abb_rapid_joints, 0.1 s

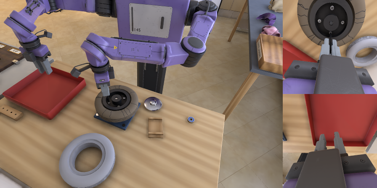R joints 115 86 69 112 -49 -115 63, 431 -420 172, 0 0 -100, 0 -100 0, 25. L joints 82 -5 102 70 -59 -123 -128, 478 -115 150, 0 0 -100, 90 44 0, 8. Torso joints 713. Base. Camera 898 123 637, -67 -13 -73, -22 98 2
T_ROB_R: MoveAbsJ [115.2,86.4,69.1,111.5,-49.1,-114.6,62.7], vmax, fine, tool0;
T_ROB_R: g_MoveTo 24.5;
T_ROB_L: MoveAbsJ [82.1,-4.7,101.6,70.2,-59.3,-122.6,-128.4], vmax, fine, tool0;
T_ROB_L: g_MoveTo 8.1;
Set_torso [713.0];
Set_base [0.0,0.0,0.0];

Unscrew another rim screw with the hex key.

T_ROB_L: MoveAbsJ [81.2,-4.9,102.6,70.2,-59.6,-123.8,-134.8], vmax, fine, tool0;
T_ROB_L: g_MoveTo 0.0;
Set_base [-0.1,0.0,0.0];
